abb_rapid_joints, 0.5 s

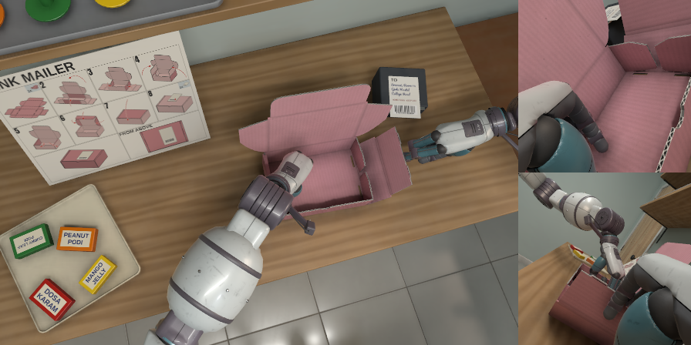R joints 86 48 -46 77 126 -72 -70, 799 -233 92, 5 50 -87, 10 86 50, 33, tips 21 21 153, 22 95 155, 9 55 93. L joints 101 37 -73 90 69 -57 8, 841 55 24, 1 -1 -100, -72 70 -2, 16, tips 21 -33 153, 22 -86 156, 9 -54 93. Torso joints 384. Camera 619 225 1007, 26 -10 -96, -29 -96 2
T_ROB_R: MoveAbsJ [85.6,48.1,-46.1,77.3,125.8,-71.9,-70.5], vmax, fine, tool0;
T_ROB_R: g_MoveTo 33.2;
T_ROB_R: Set_thumb [21.5,21.1,153.4];
T_ROB_R: Set_index [21.6,94.6,155.0];
T_ROB_R: Set_middle [8.8,54.7,92.9];
T_ROB_L: MoveAbsJ [101.2,36.9,-73.2,90.5,69.4,-56.9,7.7], vmax, fine, tool0;
T_ROB_L: g_MoveTo 16.2;
T_ROB_L: Set_thumb [21.0,-33.3,153.5];
T_ROB_L: Set_index [22.4,-85.5,155.7];
T_ROB_L: Set_middle [8.8,-54.4,92.8];
Set_torso [383.6];

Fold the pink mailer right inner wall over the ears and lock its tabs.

T_ROB_R: MoveAbsJ [85.0,43.6,-45.7,78.8,126.7,-66.6,-69.0], vmax, fine, tool0;
T_ROB_R: g_MoveTo 28.8;
T_ROB_R: Set_thumb [21.3,23.5,153.4];
T_ROB_R: Set_index [21.9,92.3,154.0];
T_ROB_R: Set_middle [8.3,54.7,92.7];
T_ROB_L: MoveAbsJ [100.7,36.7,-73.7,89.9,69.0,-56.7,7.5], vmax, fine, tool0;
T_ROB_L: g_MoveTo 17.3;
T_ROB_L: Set_thumb [22.5,-30.8,154.1];
T_ROB_L: Set_index [22.3,-82.9,155.2];
T_ROB_L: Set_middle [8.5,-54.6,92.4];
Set_torso [382.5];
